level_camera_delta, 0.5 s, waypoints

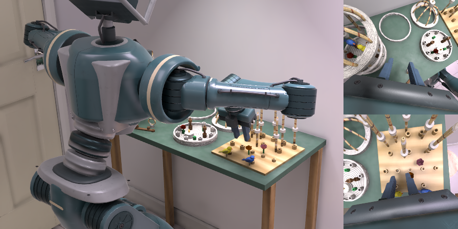R 199 792 1565, 21 94 28, 80 0 -60, 27. L -102 753 1848, 54 84 8, 15 0 -99, 40. Base. Camera 864, -2 41 91, 100 4 0

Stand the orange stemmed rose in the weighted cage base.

R520510483500512500500 L500501500500500500500
